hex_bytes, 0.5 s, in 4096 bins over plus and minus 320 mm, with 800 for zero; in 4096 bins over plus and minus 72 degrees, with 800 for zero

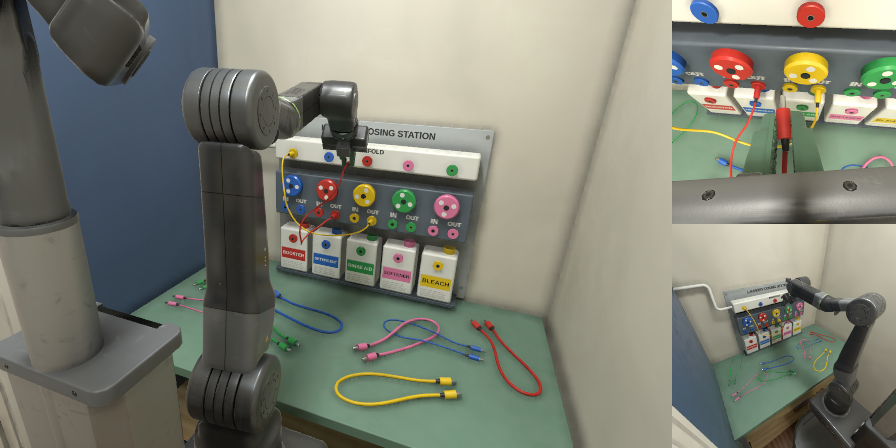R 41 191 1014, 13 72 68, 98 0 -19, 11. Base. Camera 663, 1 35 94, 100 -4 0

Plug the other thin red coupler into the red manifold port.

8E588A95776182789BFF0800800800
